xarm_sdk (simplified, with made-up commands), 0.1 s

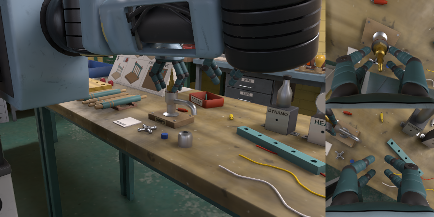R 404 -264 1048, 36 20 -91, 49 -87 0, 19, tips 18 -18 131, 19 18 131, -19 18 131, -19 -18 131. L 428 -45 980, 0 0 -100, 36 -93 0, 38, tips 19 27 131, 19 -27 131, -19 -25 131, -19 25 131. Base. Camera -170 -652 1174, 65 69 -30, 73 -68 1
right.set_servo_cartesian([404.4, -264.4, 1047.8, 179.9, -24.2, 29.2])
right.set_gripper_position(147)
right.move_thumb(18.3, -17.7, 130.8)
right.move_index(18.6, 17.8, 131.0)
right.move_middle(-18.6, 18.4, 131.0)
right.move_ring(-18.6, -17.9, 130.8)
left.set_servo_cartesian([428.0, -45.4, 979.8, -179.9, 0.1, 21.1])
left.set_gripper_position(287)
left.move_thumb(18.9, 26.9, 131.3)
left.move_index(18.6, -27.1, 131.0)
left.move_middle(-18.6, -25.3, 130.6)
left.move_ring(-18.6, 25.2, 130.8)
base.move(0.0, 0.0, 0.0)

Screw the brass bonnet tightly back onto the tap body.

right.set_servo_cartesian([404.4, -264.3, 1047.9, 179.9, -24.2, 29.2])
right.set_gripper_position(149)
right.move_thumb(18.3, -17.9, 130.9)
right.move_index(18.6, 18.1, 131.1)
right.move_middle(-18.6, 18.6, 131.1)
right.move_ring(-18.6, -18.7, 131.1)
left.set_servo_cartesian([429.2, -47.4, 980.2, -179.8, 0.1, 29.7])
left.set_gripper_position(288)
left.move_thumb(18.9, 26.6, 131.2)
left.move_index(18.6, -27.2, 131.0)
left.move_middle(-18.6, -25.9, 130.6)
left.move_ring(-18.6, 26.5, 131.2)
